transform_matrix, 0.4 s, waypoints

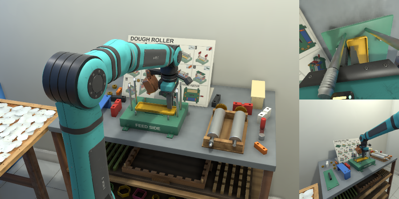R 554 -254 64, 1 0 -100, -94 34 0, 10. Base. Camera -545 -185 737, 86 1 -50, -2 -100 -5
matrix: -0.344 -0.939 0.005 0.554 -0.939 0.344 0.000 -0.254 -0.002 -0.005 -1.000 0.064; gripper: 0.010
base: 0.000 0.000 0.000

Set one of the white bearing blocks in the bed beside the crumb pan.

matrix: -0.344 -0.939 0.006 0.555 -0.939 0.344 0.001 -0.254 -0.003 -0.005 -1.000 0.077
